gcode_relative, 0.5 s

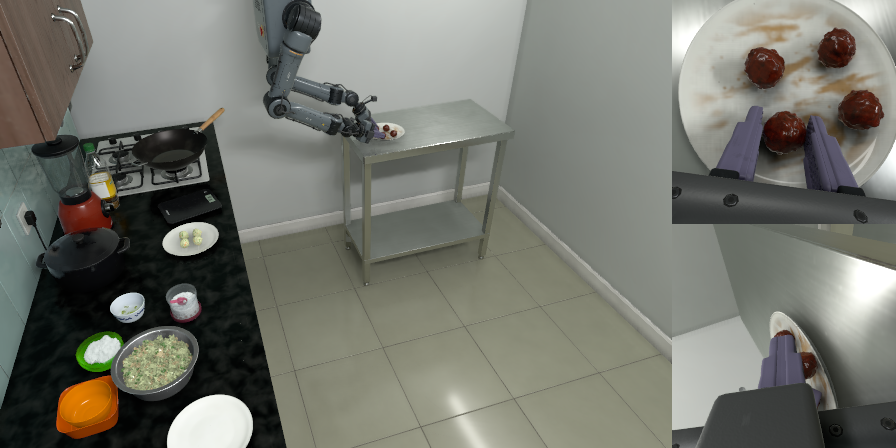R 409 -98 60, 89 19 -41, -40 -9 -91, 0. L 433 37 26, 57 -19 -80, -31 -95 0, 38. Base. Camera -372 -2094 1088, 21 78 -58, 96 -28 -3

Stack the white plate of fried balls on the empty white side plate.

T2 G91 G1 X-3.8 Y2.9 Z14.5 A0.3 B0.1 C0.3 S49.3
